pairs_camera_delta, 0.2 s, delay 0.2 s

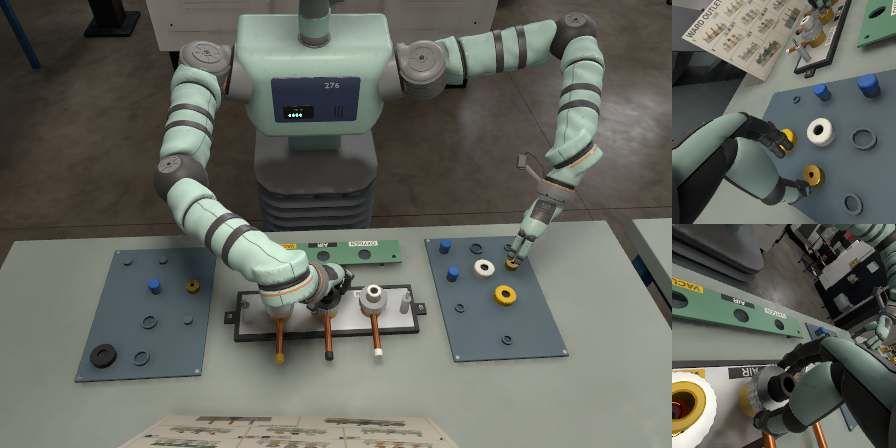R -15 133 830, -1 66 75, 71 -52 47, 51, tips 13 7 104, 20 71 105, 5 70 105. L 360 48 906, -3 66 75, 51 -64 58, 38, tips 13 -14 105, 20 -65 106, 6 -64 105. Base. Camera 771, 2 -66 -75

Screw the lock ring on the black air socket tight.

R: position x=+1 y=+0 z=+2 rotation rx=+0.1 ry=-5.5 rz=-5.7 grip=-17 thumb thumb_x=+1 thumb_y=+11 thumb_z=+0 index index_x=+0 index_y=-5 index_z=+0 middle middle_x=+0 middle_y=-5 middle_z=+0 | L: position x=+0 y=+0 z=+0 thumb thumb_x=+0 thumb_y=+0 thumb_z=+0 middle middle_x=+0 middle_y=+0 middle_z=+0 | base forward=+0 left=+0 turn_left=+0.0
